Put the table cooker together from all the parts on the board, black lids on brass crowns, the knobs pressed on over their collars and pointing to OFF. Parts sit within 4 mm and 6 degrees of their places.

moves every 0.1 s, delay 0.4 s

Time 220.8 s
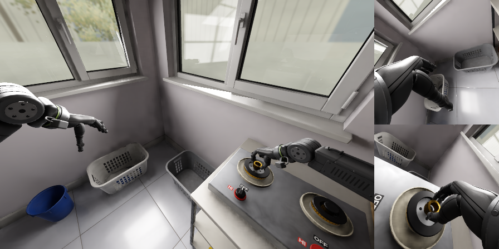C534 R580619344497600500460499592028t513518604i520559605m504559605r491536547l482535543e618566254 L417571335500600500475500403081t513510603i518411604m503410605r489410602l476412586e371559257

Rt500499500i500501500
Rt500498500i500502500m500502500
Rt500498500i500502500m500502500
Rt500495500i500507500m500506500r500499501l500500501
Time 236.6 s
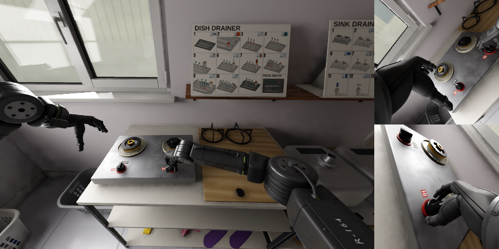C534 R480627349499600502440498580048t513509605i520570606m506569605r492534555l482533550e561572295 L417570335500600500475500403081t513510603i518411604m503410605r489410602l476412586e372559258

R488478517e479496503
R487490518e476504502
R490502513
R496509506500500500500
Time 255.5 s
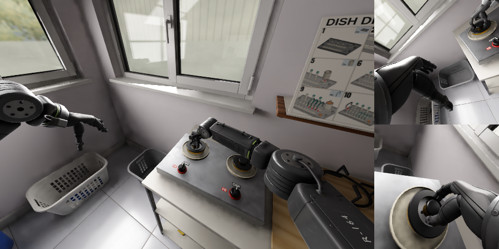C534 R511619381496600501473498596046t512509605i520568605m506569605r491534554l482533548e561567296 L417570335500600500475500403081t513510603i518411604m503410605r489410602l476412586e372559258

R501498499
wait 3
R501492498
R501486498
R501487498
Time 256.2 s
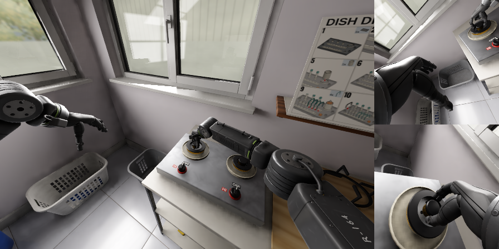C534 R511619381496600501473498596046t512509605i520568605m506569605r491534555l482533549e561567296 L417570335500600500475500403081t513510603i518411604m503410605r489410602l476412586e372559258

R500492498
hold
hold
hold
hold
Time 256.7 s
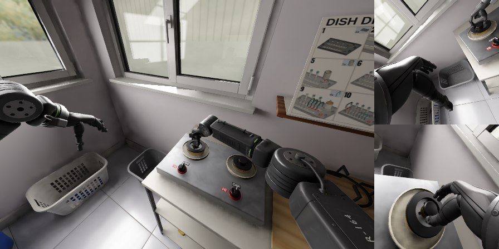C534 R511616381496600501473498596046t512509605i520568605m506569605r491534555l482533549e562565296 L417570335500600500475500403081t513510603i518411604m503410605r489410602l476412586e372559258

Rt500498500i499503500m499496498
Rt500492501i497510501m498484491
Rt501485500i495516500m499473476
Rt501483498i494516498m500474465
Ri496510498m502486470
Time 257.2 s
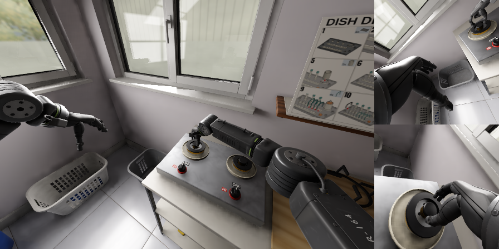C534 R511615381496600501473498596046t512509605i520568605m506569605r491534555l482533549e562565296 L417570335500600500475500403081t513510603i518411604m503410605r489410602l476412586e372559258

Rm501495482
Rm500499493
Rm500499496
Rt500499500
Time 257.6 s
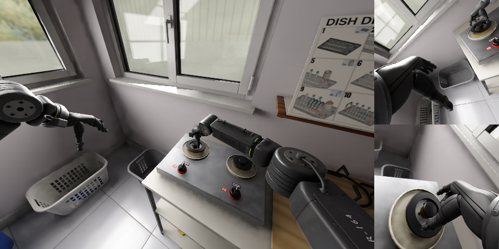C534 R511615381496600501473498596058t513492604i514587604m505538570r491534555l482533549e562565296 L417570335500600500475500403081t513510603i518411604m503410605r489410602l476412586e372559258

R504497498t499510501i499496501m500500499l501499501
R511491496500502500500t500510501i499490501
R523489492500504500500i500492501
R539492488500508500500t500505500i500494500e537491493
R551497484500510500500t500506501i500496501
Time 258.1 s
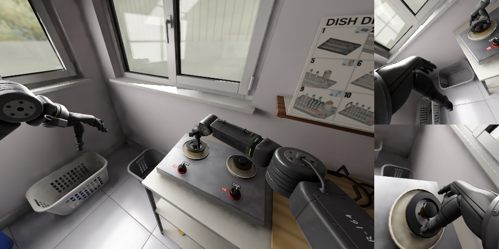C534 R511615381496600501473498596060t513490603i513589604m505537562r491534555l482533549e562565296 L417570335500600500475500403081t513510603i518411604m503410605r489410602l476412586e372559258

R560501481500512500500t501520500i501483501m500500498r500500498l500500498
R563501480499513499500t500505500i500496500m500499500r500500499l500500499
R564502480499513499500t501512499i501488499m500500499r500500498l500501499e546497478
R564502480499513499500t499490500i499508499m500500501r500500501l500500501e542496478
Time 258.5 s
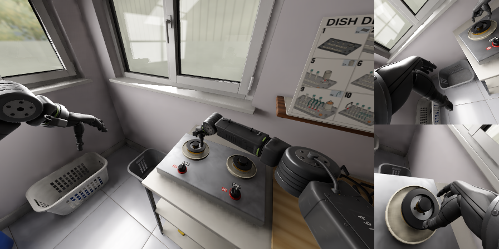C534 R517613379496600502477498597045t513500604i513579605m505537562r491534556l482532550e569563294 L417570335500600500475500403081t513510603i518411604m503410605r489410602l476412586e372559258

R564503480499513500500e540497476
R564503480499513500500e538499473
R564502481499513500500e535499472
R564502481499513499500e532499473
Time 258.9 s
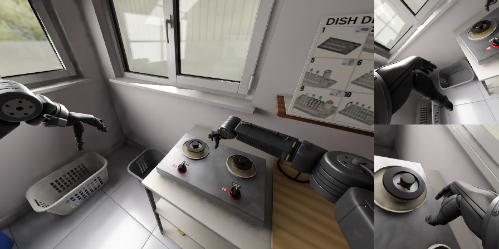C534 R540613372497600502493498600026t513513604i513567606m505536562r491533554l482533549e590561286 L417570335500600500475500403081t513510603i518411604m503410605r489410602l476412586e372559258

R564502481499513499500e529499472
R563502481499513499500e527499471
R563501480500513499500e525499472
R564502480500513499500e523499471
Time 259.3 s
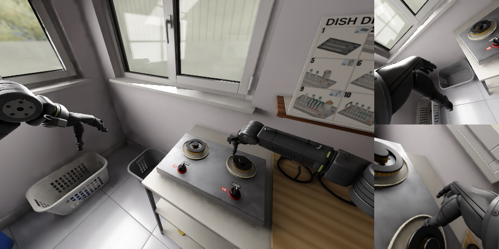C534 R562614365498600502509498600041t512503605i512576605m505537562r491533555l482533550e603561276 L417570335500600500475500403081t513510603i518411604m503410605r489410602l476412586e372559258

R564501480500513499500
R564501481499513500500
R563502481499513500500
R563502481499513500500
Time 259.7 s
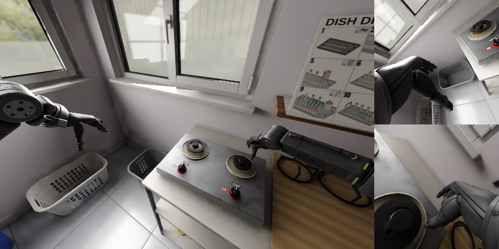C534 R584615359499600502524499597041t512502605i512576605m505537562r491533555l482533550e612560266 L417570335500600500475500403081t513510603i518411604m503410605r489410602l476412586e372559258

R563503481499513499500e511499479
R562502481500513499500e510498482
R560502482500512499500e508498484
R552504484500511499500
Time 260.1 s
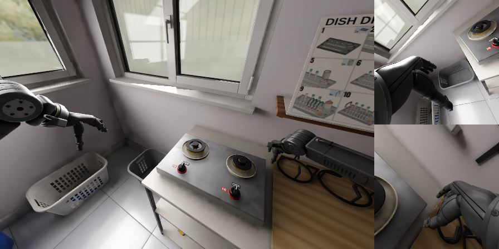C534 R603615353499600501537499593041t512502605i512576605m505537562r491533555l482533550e616561259 L417570335500600500475500403081t513510603i518411604m503410605r489410602l476412586e372559258

R537509488500509499500
R522512492500506499500
R510509496
R503503498500502500500
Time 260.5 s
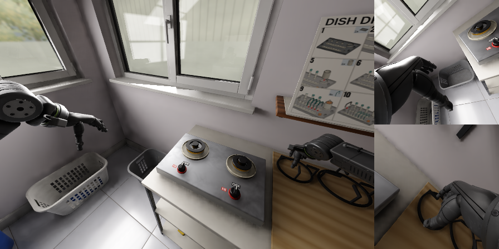C534 R627616346500600501552500585041t512502605i512576605m505537562r491533555l482533550e620560250 L417570335500600500475500403081t513510603i518411604m503410605r489410602l476412586e371559258

R500500499
hold
hold
hold
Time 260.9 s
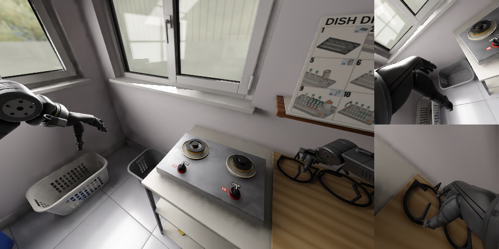C534 R635620344500600501558499582041t512502605i512576605m505537562r491533555l482533550e621562249 L417569335500600500475500403081t513510603i518411604m503410605r489410602l476412586e371559258

R500506499500499500500
R500513499500498500500
R500519499
R500520499
R500516499
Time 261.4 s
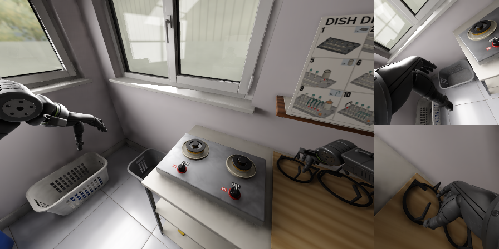C534 R635620344500600500559500581041t512502605i512576605m505537562r491533555l482533550e620562250 L417569335500600500475500403081t513510603i518411604m503410605r489410602l476412586e371559258

R499512499
R499506499
hold
hold
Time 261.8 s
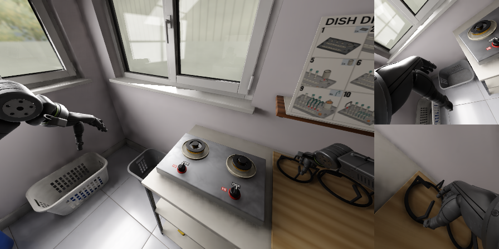C534 R635626344500600500557500582041t512502605i512576605m505537562r491533555l482533550e620564251 L417569335500600500475500403081t513510603i518411604m503410605r489410602l476412586e371559258

Rt500501500i500497500
Rt500504500i500495500
hold
Ri500495500
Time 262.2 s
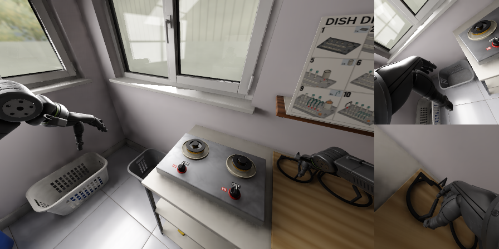C534 R635629344500600500557500582041t512502605i512576605m505537562r491533555l482533550e620565251 L417569335500600500475500403081t513510603i518411604m503410605r489410602l476412586e371559258

Rt500503500i500495500
Ri500495500
Rt500503500i500495500
Rt500503500i500501500
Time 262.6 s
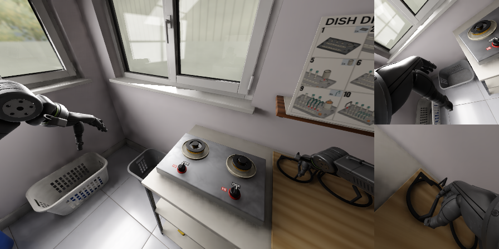C534 R635629344500600500557500582035t512506605i512571605m505537562r491533555l482533550e620565251 L417570335500600500475500403081t513510603i518411604m503410605r489410602l476412586e371559258

Rt500499500i500501500
Rt501516498i502483497m500500499r500500499l500500499
Rt503534492i504465490m500500497r500500498l501500498
Rt505546483i507456480r500500497
Rm500500497l501501498
Rt505547480i508456478m500500497r500500498l501500498
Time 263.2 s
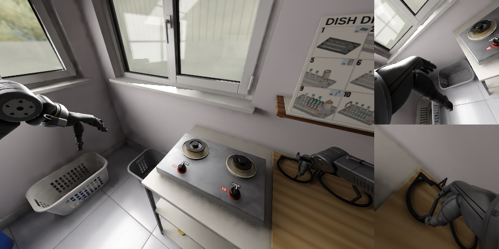C534 R635629344500600500557500582032t512508605i512568605m505537562r491533555l482533550e620565251 L417569335500600500475500403081t513510603i518411604m503410605r489410602l476412586e371559258

Rt505546481r500500498
Ri508454478m500500497r500500498l500500498
R500499500
Rt504542482i507452477m500500498r500500498l500500498
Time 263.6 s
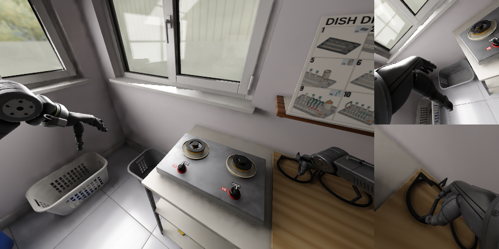C534 R635629344500600500557500582027t512511605i512565605m505537559r492533553l482533548e620565251 L417569335500600500475500403081t513510603i518411604m503410605r489410602l476412586e371559258

R500497499m500500498r500500498l500500498
R499489499
R497479499
R487471497500499500500t505541483m500501499r500501499l500501499
R475467496500498500500
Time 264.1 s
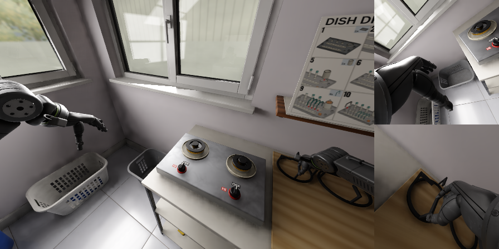C534 R635629344500600500557500582026t512514604i512568605m505537555r492533550l482533545e620565251 L417570335500600500475500403081t513510603i518411604m503410605r489410602l476412586e371559258

R461464494500496500500e504485494
R453462493500496500500e503483494
R447461492500495500500r500501499l500501500
R446462491500496500500
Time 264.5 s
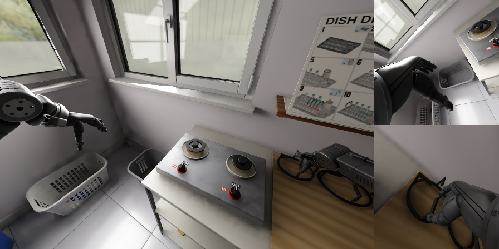C534 R633624343500600500557500582026t511515604i513569605m505537554r492533549l482533544e620563250 L417569335500600500475500403081t513510603i518411604m503410605r489410602l476412586e371559258

R447463492501496500500
R451466492501496500500
R460474493501496500500
R470484494500497500500t506541483r499501499
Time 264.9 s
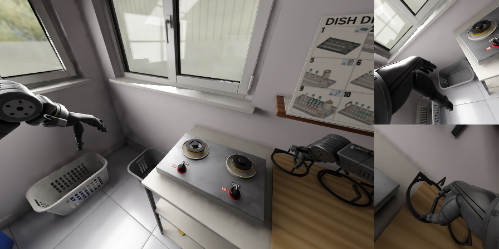C534 R619612342500600500553500585026t511514604i513569605m505538553r492534548l482534543e621558248 L417570335500600500475500403081t513510603i518411604m503410605r489410602l476412586e371559258

R483492497
hold
R498498499
hold
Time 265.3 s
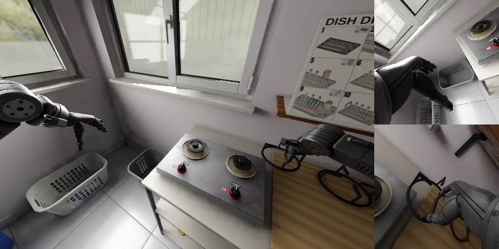C534 R601600339500600500549500587026t511514604i513569605m505538553r492535547l482535543e621555249 L417570335500600500475500403081t513510603i518411604m503410605r489410602l476412586e372559258

hold
B500501500
R500498499 B498508500
B494522500
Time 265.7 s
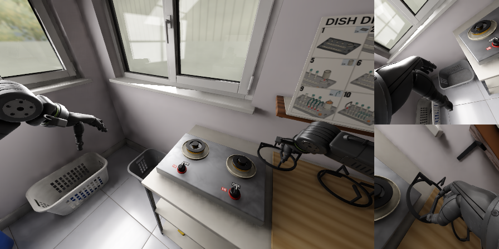C534 R598599339500600499548501588026t511514604i513569605m505538553r491536547l481535543e620555250 L417570335500600500475500403081t513510603i518411604m503410605r489410602l476412586e371559258

R497497499501500499500t507541483i507451477 B490537500
B486549501
R493495499 B485556501
B485557501
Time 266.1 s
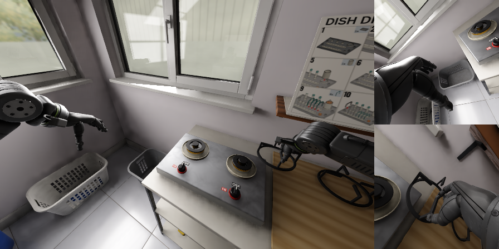C534 R597600339500600499548501588026t511514604i513569605m505538553r491536547l481535543e620555250 L417569335500600500475500403081t513510603i518411604m503410605r489410602l476412586e371559258

B486551500
B488540500
B493526500
hold
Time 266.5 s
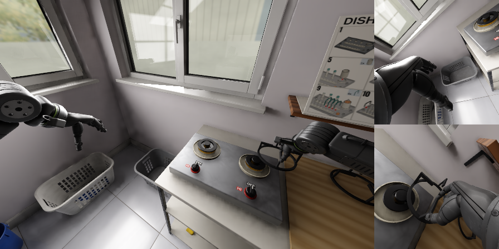C534 R597599339500600500548500588026t514514604i512569605m505538553r491536547l481535543e620554250 L416570335500600500475500403081t513510603i518411604m503410605r489410602l476412586e371559257

hold
hold
Rt502541483
hold
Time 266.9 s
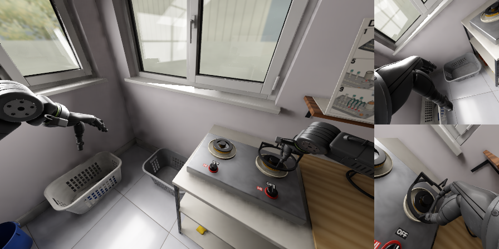C534 R598599339501600500548500588026t515514604i512569605m505538553r491536547l481535543e623555250 L418570335500600500475500403081t513510603i518411604m503410605r489410602l476412586e373559258

hold
hold
hold
hold
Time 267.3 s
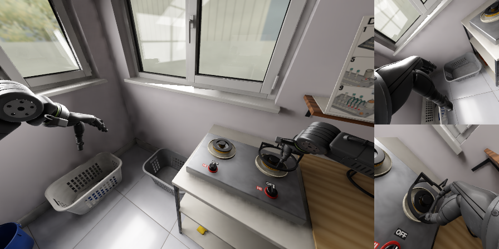C534 R597600339500600500548500588026t514514604i512569604m505538553r491536547l481535543e620555250 L417570335500600500475500403081t513510603i518411604m503410605r489410602l476412586e371559258

hold
hold
R500500499
R502508501499500502500
